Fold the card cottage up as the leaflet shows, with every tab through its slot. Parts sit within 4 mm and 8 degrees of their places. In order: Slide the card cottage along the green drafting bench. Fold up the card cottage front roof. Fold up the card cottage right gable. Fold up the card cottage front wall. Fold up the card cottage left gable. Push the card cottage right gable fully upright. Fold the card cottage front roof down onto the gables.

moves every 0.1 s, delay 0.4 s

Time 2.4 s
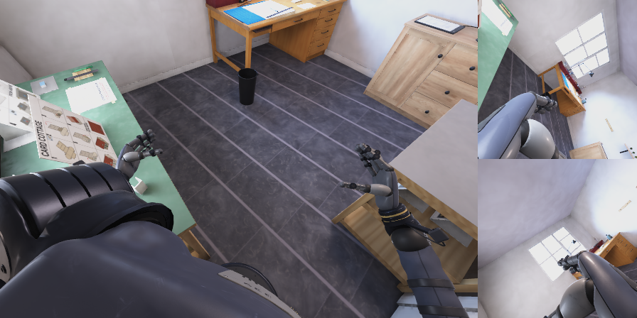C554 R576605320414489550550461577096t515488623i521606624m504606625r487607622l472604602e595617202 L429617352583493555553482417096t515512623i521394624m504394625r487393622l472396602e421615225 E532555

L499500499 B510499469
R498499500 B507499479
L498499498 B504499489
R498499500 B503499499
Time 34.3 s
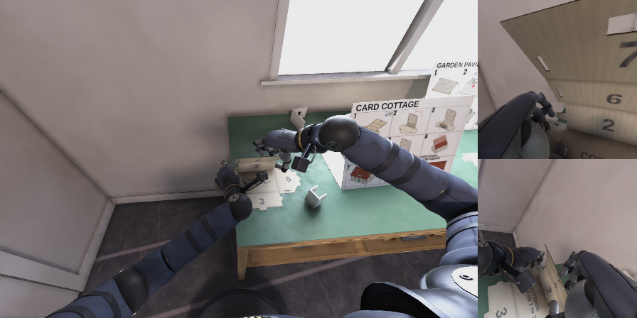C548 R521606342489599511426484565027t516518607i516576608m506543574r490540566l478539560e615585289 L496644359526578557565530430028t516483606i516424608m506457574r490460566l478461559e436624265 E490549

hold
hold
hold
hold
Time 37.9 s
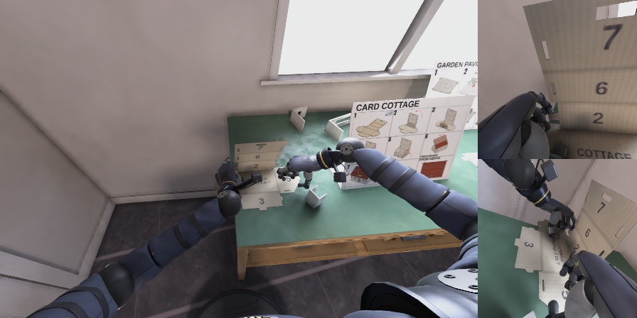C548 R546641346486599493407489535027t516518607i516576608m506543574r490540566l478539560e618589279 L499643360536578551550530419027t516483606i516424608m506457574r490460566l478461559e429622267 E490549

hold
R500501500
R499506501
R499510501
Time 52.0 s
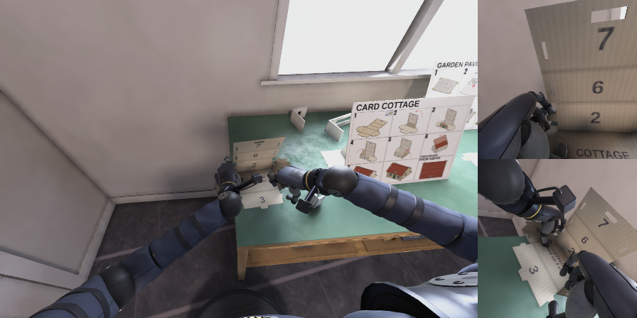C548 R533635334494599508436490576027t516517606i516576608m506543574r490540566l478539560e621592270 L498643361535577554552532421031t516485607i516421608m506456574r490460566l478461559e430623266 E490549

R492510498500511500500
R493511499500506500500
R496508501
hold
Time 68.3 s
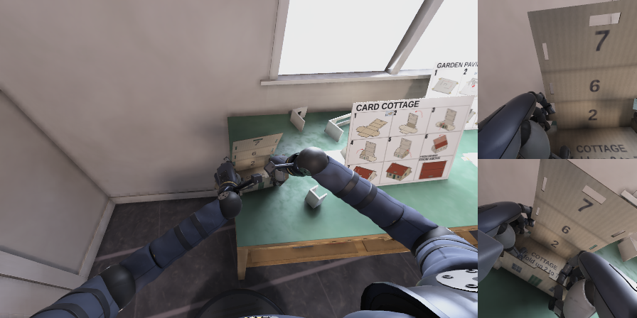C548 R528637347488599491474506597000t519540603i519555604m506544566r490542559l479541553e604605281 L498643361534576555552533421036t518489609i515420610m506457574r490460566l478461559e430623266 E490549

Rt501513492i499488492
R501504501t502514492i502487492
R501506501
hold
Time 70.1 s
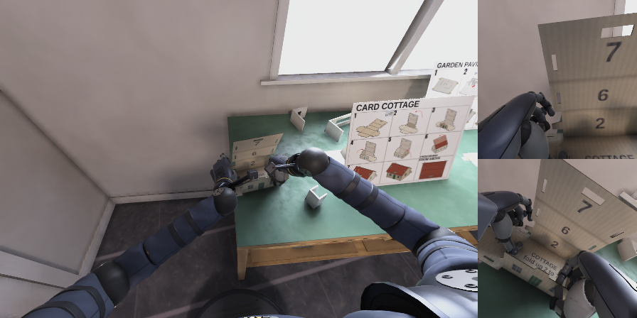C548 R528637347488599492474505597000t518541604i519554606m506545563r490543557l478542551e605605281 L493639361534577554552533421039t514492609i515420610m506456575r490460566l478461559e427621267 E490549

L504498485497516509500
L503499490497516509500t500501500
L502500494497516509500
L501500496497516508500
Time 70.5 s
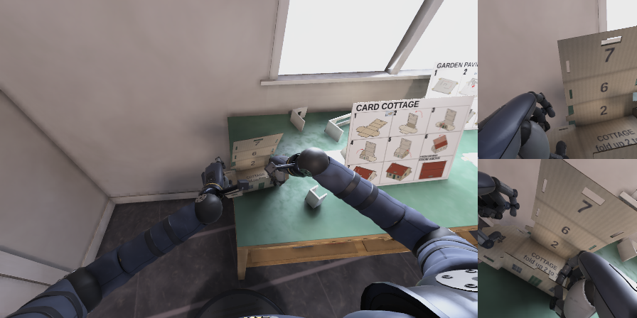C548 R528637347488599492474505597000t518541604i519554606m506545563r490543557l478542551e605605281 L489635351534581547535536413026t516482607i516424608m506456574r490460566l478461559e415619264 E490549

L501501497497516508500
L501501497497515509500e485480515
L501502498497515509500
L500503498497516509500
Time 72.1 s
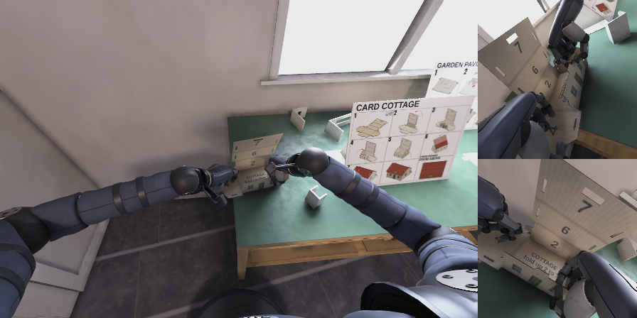C548 R528637347488599492474505597000t518541604i520554606m506545563r489543556l478542551e605605281 L489641341509599509436513425028t516483607i516424607m506456574r490460566l478461559e396588284 E490549

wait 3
L500501501
hold
hold
L501500501
L501501501
R501506499 L501506501
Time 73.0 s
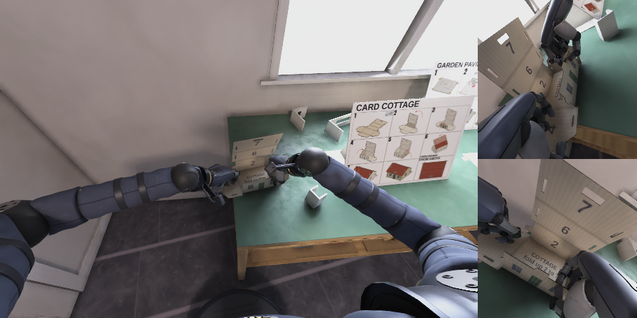C548 R528637347488599492474505597000t518541604i520554606m506545563r489543556l478542551e605605281 L488642341507599507431510428028t516483607i516424607m506456574r490460566l478461559e396585286 E490549

R501506498 L501511501
L501512501
L500510501
L501507502
L503505504
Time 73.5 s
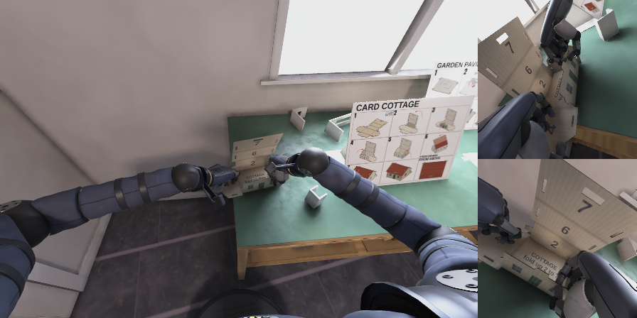C548 R528637347488599492474505597000t518541604i520554606m506545563r489543556l478542551e605605281 L489642341507599507431510428028t516483607i516424607m506456574r490460566l478461559e396586286 E490549

L503503504
L503501504
L503499504
L504499503
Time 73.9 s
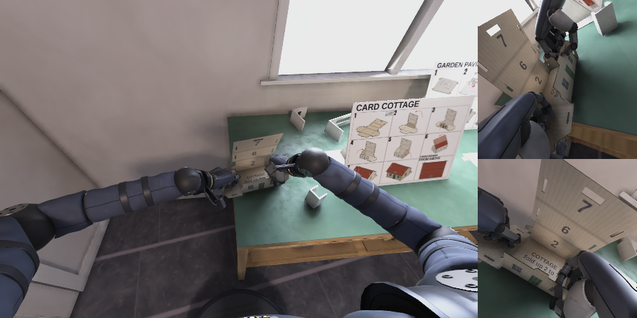C548 R528637347488599492474505597000t518541604i520554606m506545563r489543556l478542551e605605281 L489647341507599507431510428028t516483607i516424607m506456574r490460566l478461559e397588286 E490549

L503497502
L503495502
L503494502
L503493502
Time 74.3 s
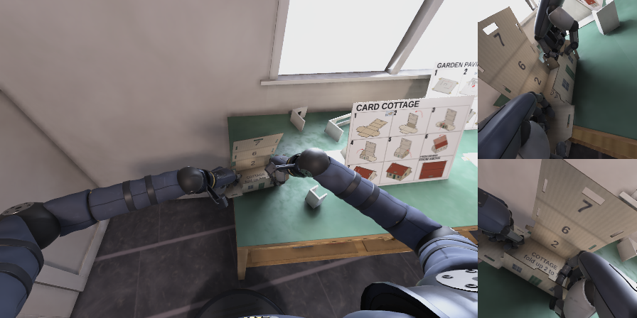C548 R528637347488599492474505597000t518541604i520554606m506545563r489543556l478542551e605605281 L490647343507599507431510428028t516483607i516424607m506456574r490460566l478461559e399588287 E490549

L503492502t501498499
L504491501
L505491501t501498498
L505492502t501498498
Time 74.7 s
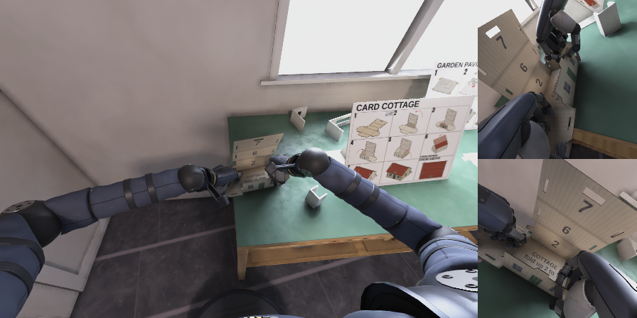C548 R528637347488599492474505597000t518541604i520554606m506545563r489543556l478542551e605605281 L491645343507599507431510428029t515484607i516424607m506456574r490460566l478461559e399587287 E490549

L505492502500501500500
L506492502500502500500
L507493501500503500500t501499499
L506494501500503500500
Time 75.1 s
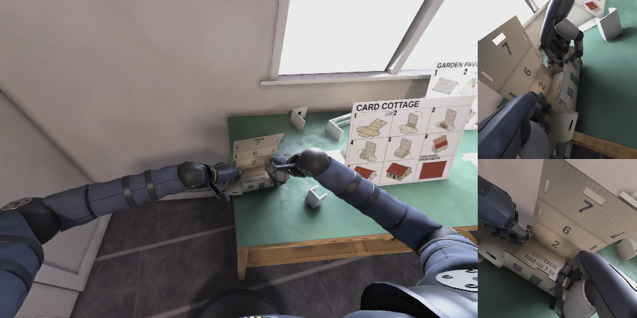C548 R528637347488599492474505597000t518541604i520554606m506545563r489543556l478542551e606604281 L492642343507599507431510428028t516483607i516424607m506456574r490460566l478461559e399586288 E490549

L506494502500503500500t501500500
L506495502500503500500e503492506
L506495502500503500500t500501500
L506495502500503500500
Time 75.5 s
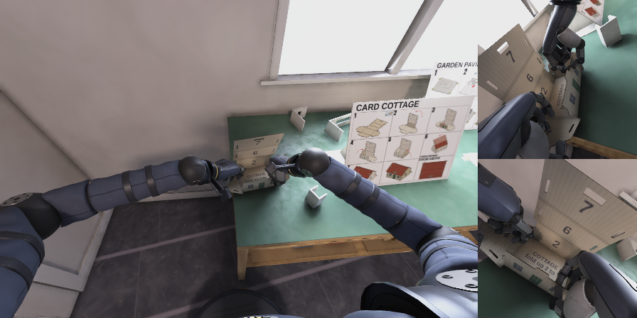C548 R528637347488599492474505597000t518541604i520554606m506545563r489543556l478542551e605604281 L494638344507599508429510430026t516481606i516424607m506456574r490460566l478461559e400584290 E490549

L507495502499503500500
L508495502499504500500
L509494502500504500500t499501500
L509495502500503500500
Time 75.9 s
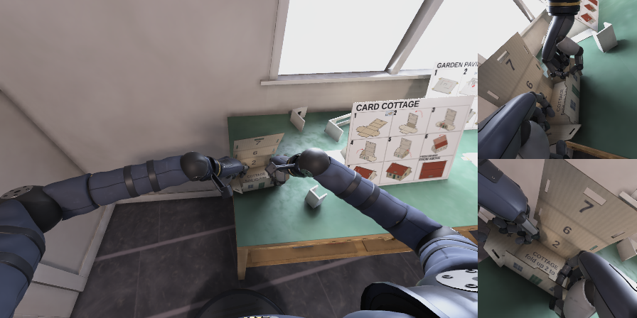C548 R528637347488599492474505597000t518541604i520554606m506545563r489543556l478542551e605604281 L496636344507599507426510433027t517482606i516424607m506456574r490460566l478461559e401581292 E490549

L509496502500503499500
L508497502501503499500
L506498502501503499500
L506499502501502498500
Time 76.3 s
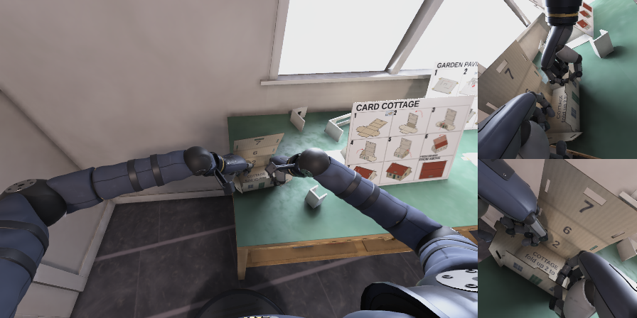C548 R528637347488599492474505597000t518541604i520554606m506545563r489543556l478542551e605604281 L499633345508599506423510437027t517482606i516424607m506456574r490460566l478461559e404579294 E490549

L506499502502502498500
L507499502502503498500
L507499502501502498500
L506500502501501498500
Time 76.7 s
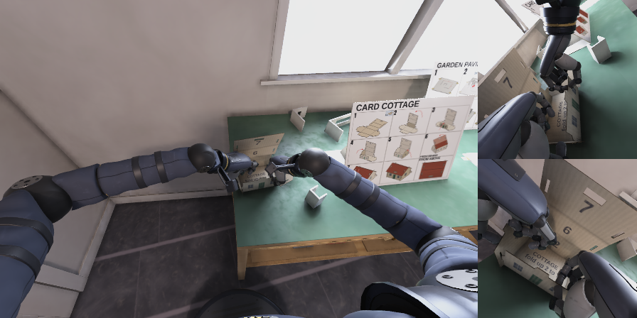C548 R528637347488599492474505597000t518541604i520554606m506545563r489543556l478542551e605604281 L503632345509599507420512441028t516483606i516424607m506456574r490460566l478461559e406579296 E490549

L505500502501500498500
L504500502
hold
L502501501t500499500
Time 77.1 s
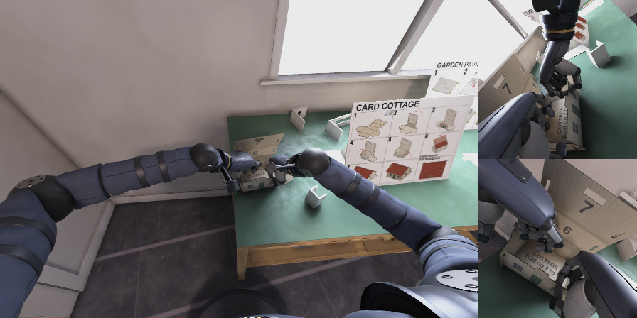C548 R528637347488599492474505597000t518541604i520554606m506545563r489543556l478542551e605604281 L506631346512599509419515444028t516483606i516424607m506456574r490460566l478461559e407579296 E490549

hold
Rt505516491i503484488
Rt504513494i502487492 Lt501498499
R500504499t501504498i500495497 L500501500
R500503499t500499500i500501500 L499499498
R500501499t500498500i500502500 L500494495
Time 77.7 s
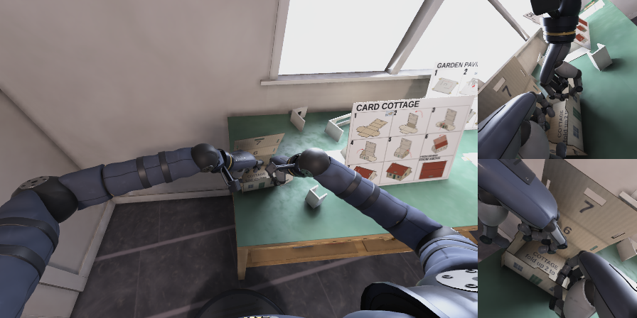C548 R529637347488599492475505597000t518541604i520554606m506545563r489543556l478542551e606604281 L507631346514599510419517444029t516484607i516424607m506456574r490460566l478461559e408580296 E490549

R499500499t500496501i500504501 L501489492500499500500
R499498499t500495500i500504500 L502488490501494497500
Rt499489502i498512501m500499505r500500503l501498502 L504490489501488495500t500501500
R500499500t498484502i497518501m500500506r500499504l500499503 L504494489501485494500
R501499501t498486502m500500506r501498507l501498505 L504498490501484493500t499505503i499496503
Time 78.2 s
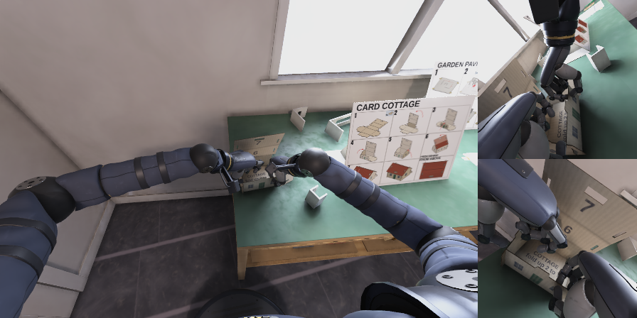C548 R528637346488599491474506597000t518539605i519555606m506545563r489543556l478542551e605604281 L507629344514599510419517444027t516482606i516424607m506456574r490460566l478461559e406580295 E490549

R505496501t498490501m500500506r500499504l500499503 L504500492501483493500t499509511i499488515e504525488
R510492502t499495500r500501503 L505500492501483493500t499514517i499487517
R515489504501496500500i500501500m500500503r500500502l500500502 L505501492501484493500t499511513
R518489505502491500500r500500502 L505501492502484493500t501507506i500495503
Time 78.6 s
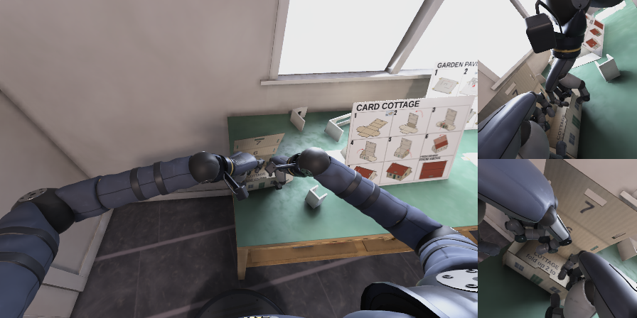C548 R528636346488599491474506597018t517525607i517571607m506544568r490542559l478541554e605604281 L509625340519597514432524431027t516482606i516424607m506456574r490460566l478461559e405585292 E490549

R516492504503486500500m500500501 L504502493502484493500t501503502
R512495503504483501500r500499501l501500502 L504502494501484493500t501502501
R509498503504482501500r500499501 L503503494501484493500
R507498503504481500500r500499501 L503504495502484493500t499501500
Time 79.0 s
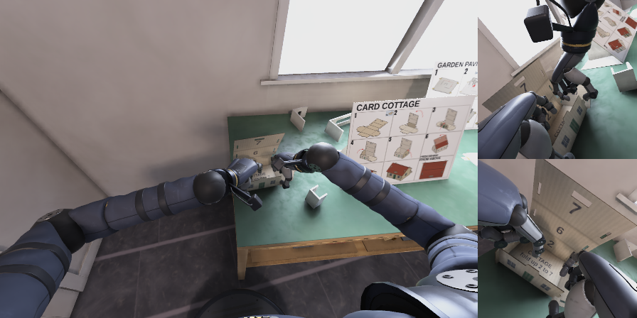C548 R533633347489599492470505595027t516518607i516576607m506544573r490541564l478540557e609601281 L511625337526594521454531417050t515497623i515409625m506456574r490460566l478461559e408596287 E490549

R507499503504481500500 L503504495502484493500e517519487
R506499502504482501500 L502504495501484493500
R506500502504482501500 L502505496501484494500
R506500502505482500500 L502506497501484494500
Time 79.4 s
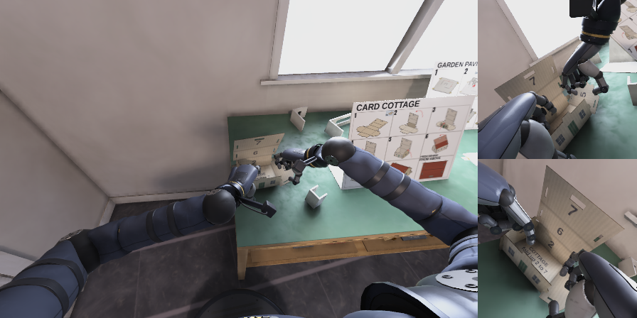C548 R538631349490599494447499585027t516518607i516576607m506544574r490540565l479539559e615594278 L512626335530591530479536409053t516500625i515406625m506456574r490460566l478461559e414607280 E490549

R506500503505481500500 L502506497501483493500
R506500503504481500500 L502506496501483493500
R506501503504482500500 L503506496502484493500e521510489
R506502503504482500500 L503505497502485494500
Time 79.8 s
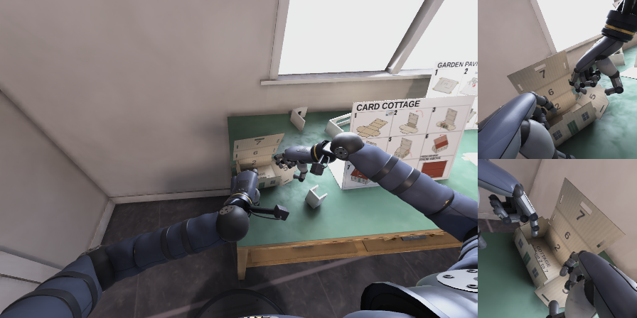C548 R541630350491600498426494567027t516518607i516576607m506544574r490540566l479539559e618589278 L513628333531587539505539408053t515500625i515406625m506456574r490460566l478461559e422616274 E490549

R504503506503486500500 L501503498501491497500
R502505507502491500500 L500501500500497499500
R500505504501495500500
hold
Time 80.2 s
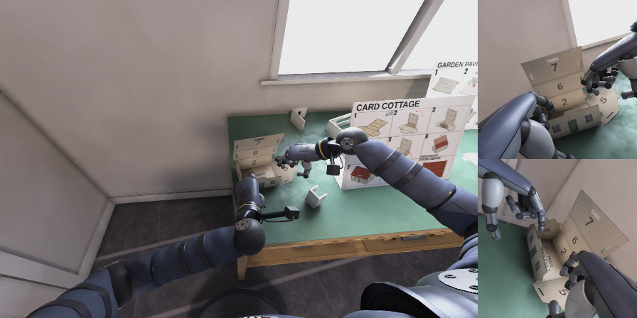C548 R544631351491600502410491544027t516518607i516576607m506544574r490540566l479539559e619588279 L514630332529583548532539413053t515500625i515406625m506456574r490460566l478461559e431622268 E490549

hold
R500499500
hold
hold
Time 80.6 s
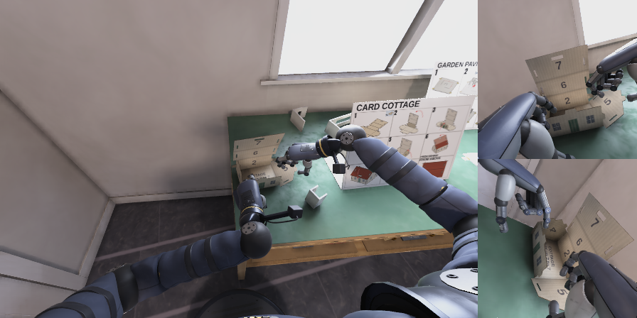C548 R545633354490599503406490532027t516518607i516576607m506544574r490540566l479539559e617590281 L514631332528582549537538415053t515500625i515406625m506456574r490460566l478461559e434623266 E490549

hold
hold
hold
R500505500500501500500 L500503499
R500510501 L499505498
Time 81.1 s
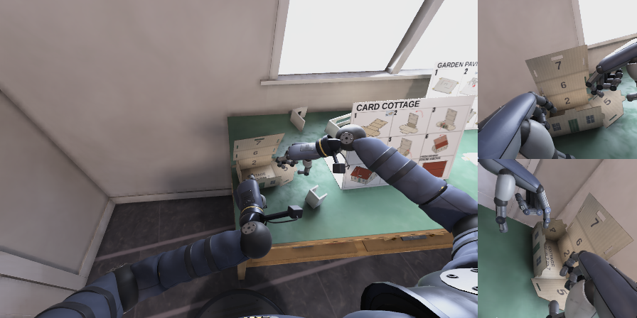C548 R544632354490599504406490532027t516518607i516576607m506544574r490540566l479539559e616590281 L514631332528582549537538415053t515500625i515406625m506456574r490460566l478461559e434623266 E490549

R500510501500502500500 L499507498
R500508501 L500506499
R499507501 L500506500
R497506502 L500505500
R495504502 L500504500i500501501
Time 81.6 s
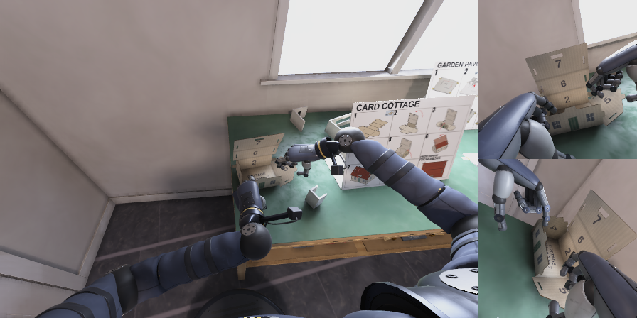C548 R544635354490599504406490533027t516518607i516576607m506544574r490540566l479539559e616591281 L514632331528582550537538415053t515500625i515406625m506456574r490460566l478461559e434623266 E490549

R495502502
R495500501500499500500 Li500503501
R494498500
R495498500500498500500
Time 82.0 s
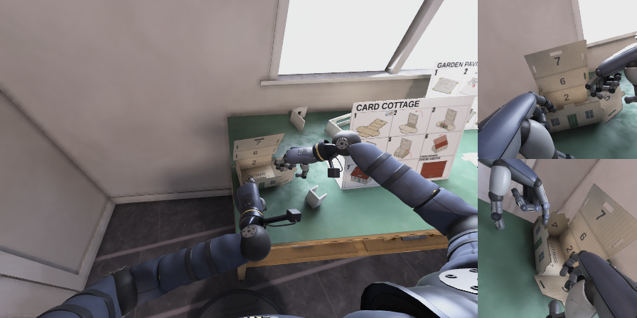C548 R544638355490599504407490534027t516518607i516576607m506544574r490540566l479539559e615592281 L514634332528582550537539415054t515500625i515405625m506456574r490460566l478461559e434624265 E490549

R495498500 Li500504500
R495497499500498500500
R495496499500497500500t501500499
R494496498500497500500 Li500504501
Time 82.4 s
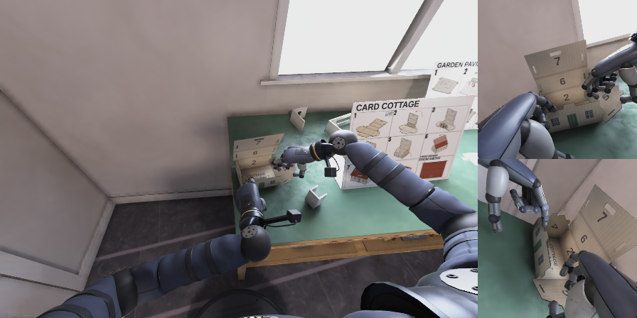C548 R542637355490599504406490533027t516517607i516576607m506544574r490540566l479539559e614593283 L514634332528582550537539416054t515500625i515405625m506456574r490460566l478461559e434624265 E490549

R494495498500496500500 Li499504501
R493494498500496500500
R492494498500496500500 Li499505501
R491495498499496500500
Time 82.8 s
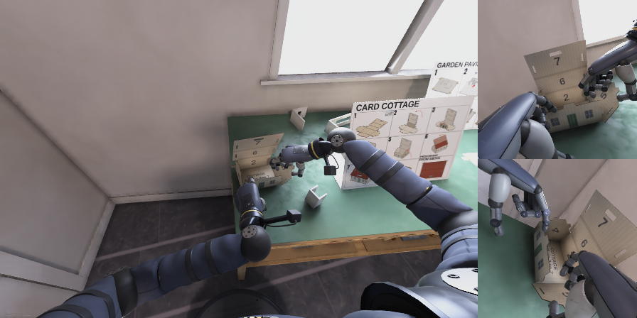C548 R540636355490599504405490529027t516517607i516576607m506544574r490540566l479539559e613593284 L514634332528582550537539416054t515500625i515406625m506456574r490460566l478461559e434624265 E490549

R491496498499496500500
R492496498500496501500
R493497498500496501500
R494498498500497502500 Li500504500
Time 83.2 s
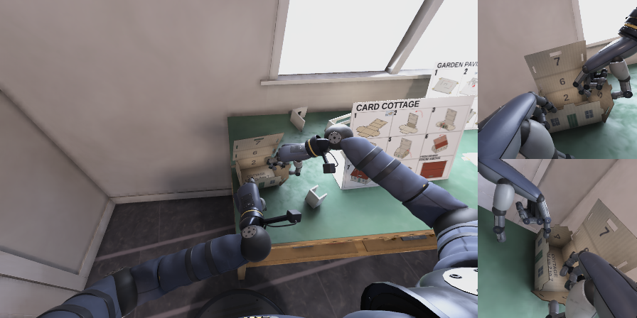C548 R537633353490599503403490523027t516518606i516576607m506544574r490540566l479539559e612593286 L514634332528582550537539416053t515500625i515406626m506456574r490460566l478461559e434624265 E490549

R494498499500497502500
R494498498501497502500
R493498498501497503500 Li500502500
R493499498500498503500
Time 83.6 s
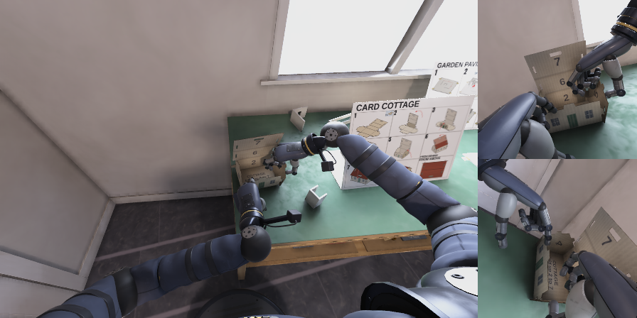C548 R533632352489599502402489518027t516518606i516576607m506544574r490540566l479539559e610594288 L514634332528582550537539416053t515500625i515407626m506456574r490460566l478461559e434624265 E490549

R494500499500499502500 Li499501500
R495500499
R496500499500500501500
R497500500
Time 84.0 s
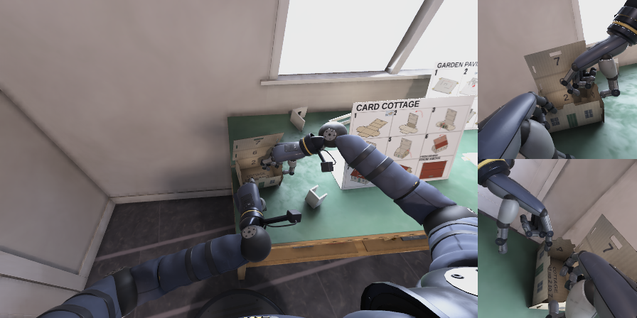C548 R530631351485599502402485513027t516518606i516576607m506544574r490540566l479539559e609595288 L514634332528582550537539416053t515500625i515408625m506456574r490460566l478461559e434624265 E490549

hold
Rt500501500
Li501502501
hold
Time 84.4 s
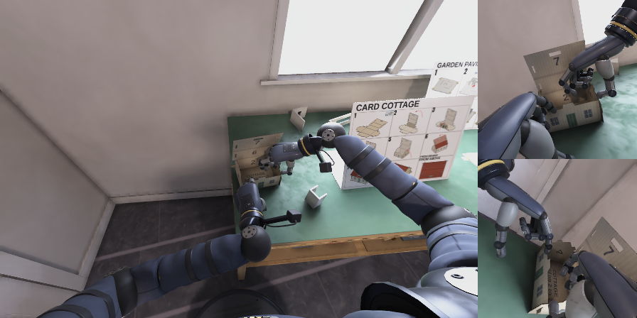C548 R529631351483599502402483513027t516517606i516576607m506544574r490540566l479539559e608596288 L514634332528582550537539416053t515500625i514407625m506456574r490460566l478461559e434624265 E490549

R501500499
R503498499
R504490497 Li501502500
R504480496500502500500
R500468497501506502500
R496459498502511504500
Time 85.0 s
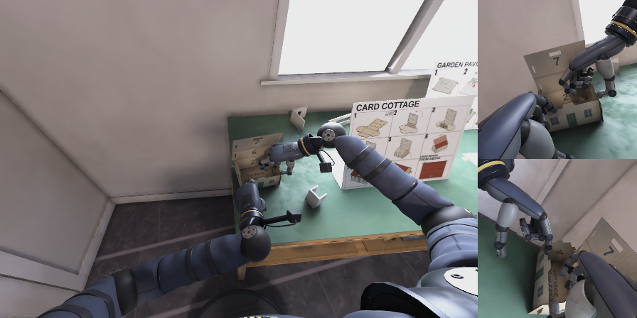C548 R529630351483599502402483513027t516518607i516576607m506544574r490540566l479539559e608596288 L514634332528582550537539416053t515500625i515407626m506456574r490460566l478461559e434624265 E490549

R493455499502514506500
R491456500503516507500
R488458504503517507500 Li499503500
R485461509503517506500
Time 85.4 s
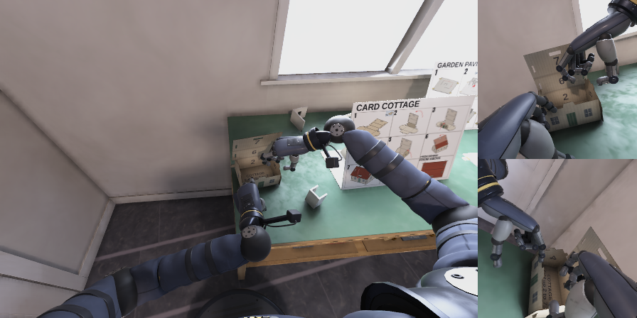C548 R529620349481598505404481519027t516518607i516576607m506544574r490540566l479539559e611592287 L514634332528582550537539416053t515500625i516406625m506456574r490460566l478461559e434624265 E490549

R480465517503516506500
R475471525503516506500
R473477533502515506500
R473484538502513505500
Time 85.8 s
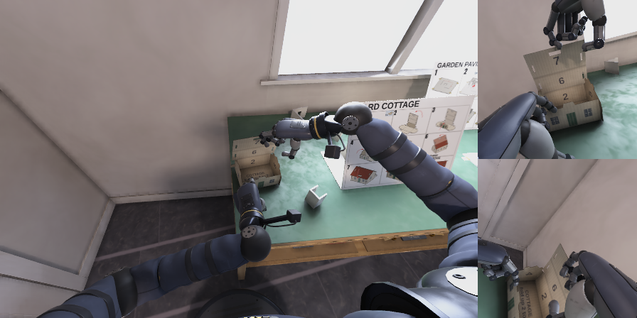C548 R525601351474596514413471540027t516518607i516576607m506544574r490540566l479539559e615588286 L514634332528582550537539416053t515500625i515406625m506456574r490460566l478461559e434624265 E490549

R478495542502509504500t500499500
R484506541 Li500503501
R492516529501502500500 Li499503501
R497523515
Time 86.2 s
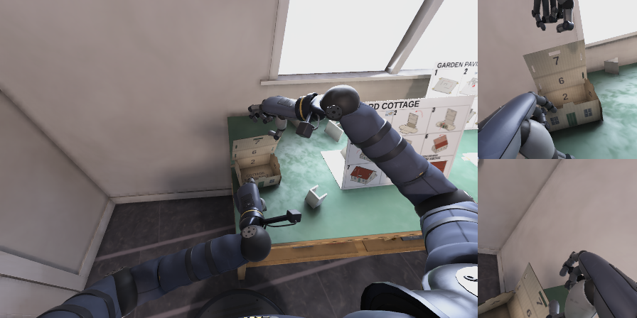C548 R514589363471593524427462557027t516518607i516576607m506544574r490540566l479539559e606590296 L514634332528582550537539416053t515500625i515406625m506456574r490460566l478461559e434624265 E490549

R500523505
R500517500
R500510499
R500504500500500500500
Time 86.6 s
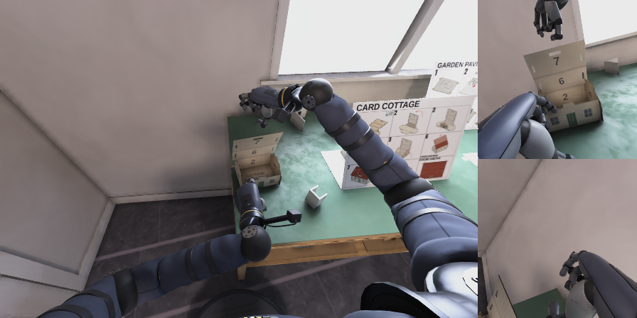C548 R508592377470592527432460561027t516517607i516576607m506544574r490540566l479539559e594592304 L514634331528582550537539416053t515500625i515407626m506456574r490460566l478461559e434624265 E490549

hold
hold
R501502498500499500500 Li500504500
R502505495
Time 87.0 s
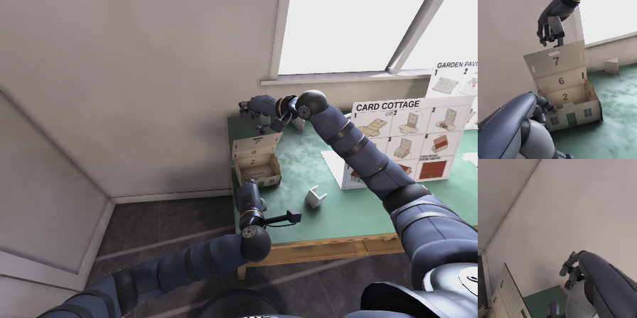C548 R508598378470591527432460561027t516517607i516576607m506544574r490540566l479539559e594595302 L514634332528582550537539416053t515500625i515406626m506456574r490460566l478461559e434624265 E490549

R503512490500499500500
R504518485
R504520486
R503518489
R502518492 Li499503501
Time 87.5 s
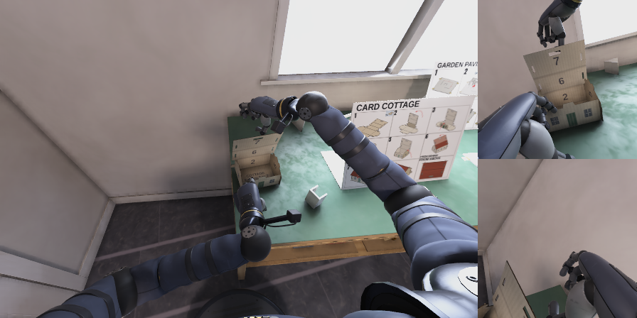C548 R508599377470591527432460561027t516517607i516576607m506544574r490540566l479539559e595596301 L514634332528582550537539416053t515500625i515407625m506456574r490460566l478461559e434624265 E490549

R501518494
R501518496
R501516498t501501500
R500515500
